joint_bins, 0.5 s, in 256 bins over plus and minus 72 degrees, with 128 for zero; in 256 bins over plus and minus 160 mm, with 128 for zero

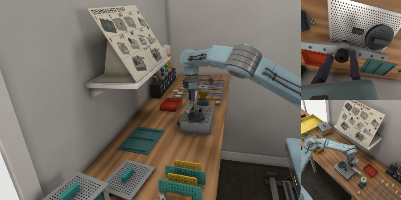R joints -22 55 -71 85 -102 -93 133, 604 -142 132, -2 -2 -100, -39 92 0, 45. Torso joints 453. Camera 408 931 572, 34 -86 -37, -94 -33 -9

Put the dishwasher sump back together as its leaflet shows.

130 122 135 133 118 138 37 160 128
